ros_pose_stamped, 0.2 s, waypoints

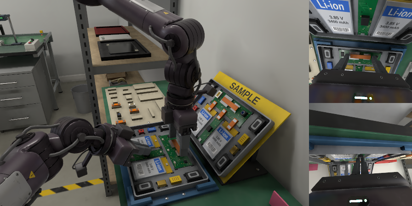R 452 56 23, 77 25 -59, -30 95 1, 2. L 546 58 26, 0 0 -100, 0 -100 0, 71. Base. Camera 358 -368 399, 24 85 -47, 96 -28 0
right_pose: {position: {x: 0.4522, y: 0.0561, z: 0.0234}, orientation: {x: -0.133, y: 0.882, z: 0.074, w: 0.446}}
right_gripper: {position: 0.0025}
left_pose: {position: {x: 0.5464, y: 0.0576, z: 0.0262}, orientation: {x: -1.000, y: -0.002, z: -0.001, w: 0.001}}
left_gripper: {position: 0.0708}
base: {forward: 0.0000, left: 0.0000, turn_left: 0.000}

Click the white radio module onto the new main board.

right_pose: {position: {x: 0.4508, y: 0.0538, z: 0.0101}, orientation: {x: -0.136, y: 0.888, z: 0.068, w: 0.433}}
right_gripper: {position: 0.0062}
left_pose: {position: {x: 0.5465, y: 0.0574, z: 0.0213}, orientation: {x: -1.000, y: -0.002, z: 0.000, w: 0.001}}
base: {forward: -0.0001, left: 0.0001, turn_left: 0.000}
